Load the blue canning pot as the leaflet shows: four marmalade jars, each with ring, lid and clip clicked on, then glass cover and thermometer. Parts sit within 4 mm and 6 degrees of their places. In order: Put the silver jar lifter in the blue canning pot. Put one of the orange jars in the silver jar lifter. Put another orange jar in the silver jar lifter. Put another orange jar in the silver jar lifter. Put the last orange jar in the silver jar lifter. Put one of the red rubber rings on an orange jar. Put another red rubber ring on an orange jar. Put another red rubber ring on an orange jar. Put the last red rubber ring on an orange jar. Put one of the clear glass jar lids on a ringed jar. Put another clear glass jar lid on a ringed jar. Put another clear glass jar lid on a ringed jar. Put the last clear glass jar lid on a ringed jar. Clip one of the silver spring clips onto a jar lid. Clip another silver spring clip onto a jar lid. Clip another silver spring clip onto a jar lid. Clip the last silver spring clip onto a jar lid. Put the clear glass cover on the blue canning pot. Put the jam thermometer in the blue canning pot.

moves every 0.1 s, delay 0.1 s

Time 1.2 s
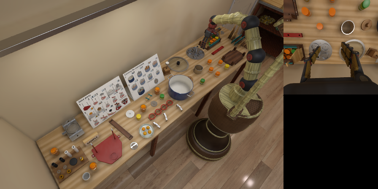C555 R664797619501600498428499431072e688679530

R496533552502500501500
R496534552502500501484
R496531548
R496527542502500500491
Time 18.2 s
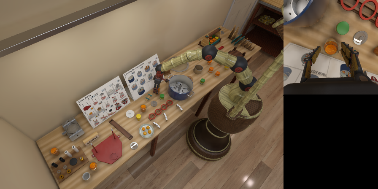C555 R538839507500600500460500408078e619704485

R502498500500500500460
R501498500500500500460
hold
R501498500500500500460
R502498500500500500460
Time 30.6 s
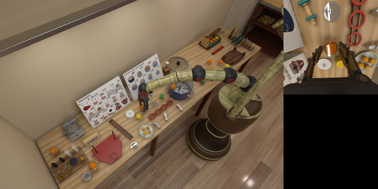C555 R503839456500600500563500422062e601730459

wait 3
R502491500
R502482500
R502466500
R503452500
R502440500
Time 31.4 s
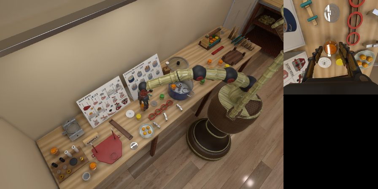C555 R503831457500600500563500422062e604722459

R503435501
R509435506500499500500
R517440512500497500500
R531453523500493500500
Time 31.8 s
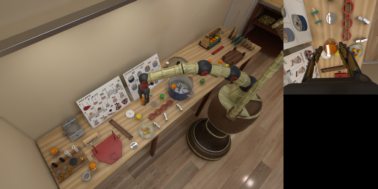C555 R505805458500600500564501423062e611707460

R543467533500489500500
R549479538500487499500
R550484539500487499500
R550487538500488499500
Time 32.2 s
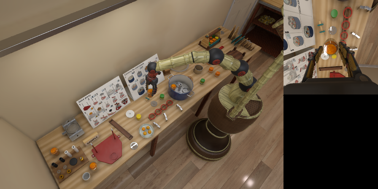C555 R523793472499600500575501434062e627687467

R551487538500488499500
R551487539501488499500
R551487540501488499500
R551489540501487499500
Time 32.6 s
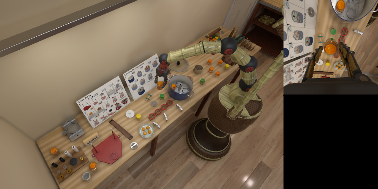C555 R545788489499600500586501449062e643674473

R551491540501487499500
R551494540501488499500
R551496540500488499500
R551497540500488499500
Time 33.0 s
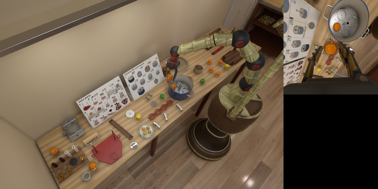C555 R567786506499600500594501466062e658667478

R551498540501487499500
R551504539501486499500
R547513536501487499500
R535531527501492499500
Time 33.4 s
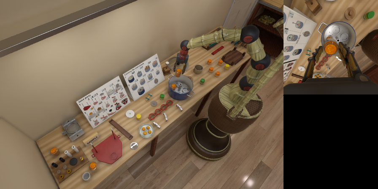C555 R588788522499600499599500485062e669663482

R521549517501497499500
R509560508
R503561502
R502555500
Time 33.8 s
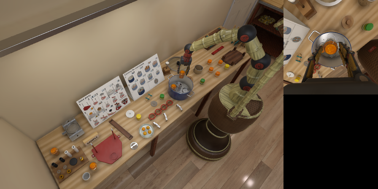C555 R596810529501600499600499490062e661671489

R502546500
R502532500
R501519500
R500507500
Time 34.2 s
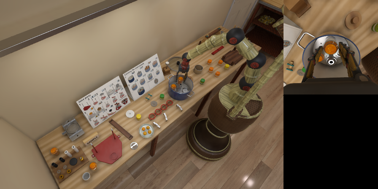C555 R596828529500600500600500490062e654678494

hold
hold
hold
hold
hold
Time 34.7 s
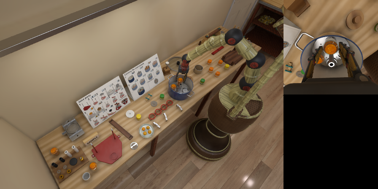C555 R596830529500600500600500490062e653679494

hold
R501498499
R501499498
R501501498
R501502499
R501503500
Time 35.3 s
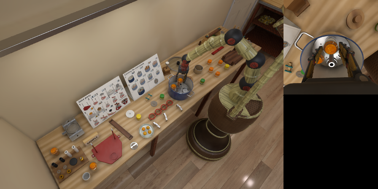C555 R596831528500600500600500490062e653679494

R502503500
R502502500
R502502500
R501502500
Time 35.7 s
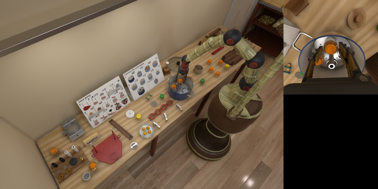C555 R596833528500600500600500490062e652681495

R501503500
R501503500
R501503500
R501502500
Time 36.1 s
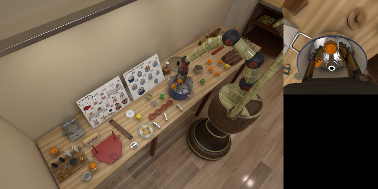C555 R596835528500600500600500490062e650682496

R502502500
R502501500
hold
R502498500
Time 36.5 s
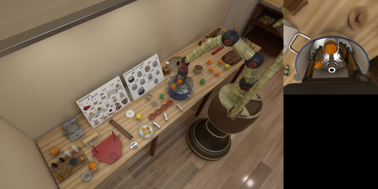C555 R596836528500600500600500490062e650683496

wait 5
R501498499500500500514
hold
hold
hold
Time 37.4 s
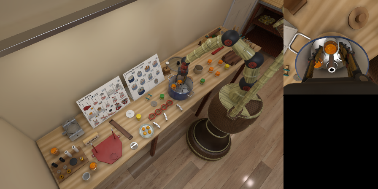C555 R596836528500600500600500490066e650683496

hold
hold
hold
hold
R502493500
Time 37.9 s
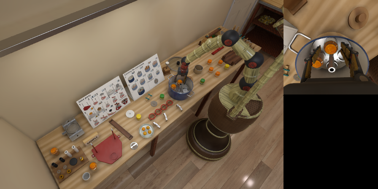C555 R596836528500600500600500490076e650683496

R502484500
R501471500
R501459499
R500449494
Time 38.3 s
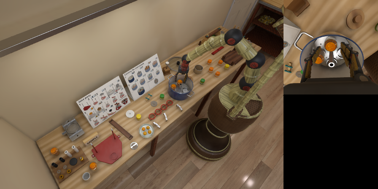C555 R596825528500600500600500490076e656676492

R500445486500502500500
R499451477500512500500
R498462469499524500500
R496472461499530499500
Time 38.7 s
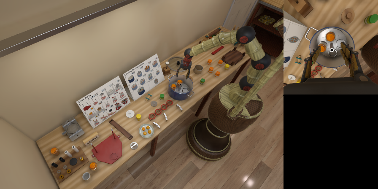C555 R595805519499600501596501472076e666667482

R496477455499532499500
R497478451499532500500
R497478452499531500500
R498480457498528500500
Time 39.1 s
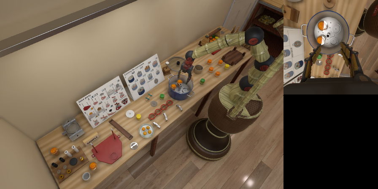C555 R593796499500600501573501432076e672662473

R497484464498523500500
R498489475499516500500
R499493484499510500500
R501496492499505500500
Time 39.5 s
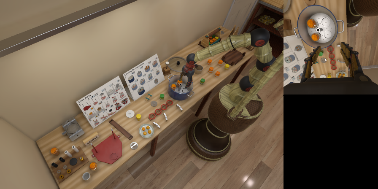C555 R591791487500600501553501415076e675660468

hold
R502498500
hold
hold
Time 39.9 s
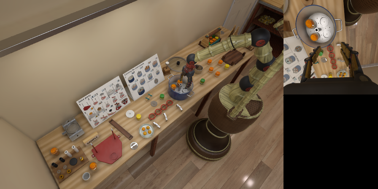C555 R591791487500600500552500415076e675660468

B500502500
B500505500
B501509500
B501514500
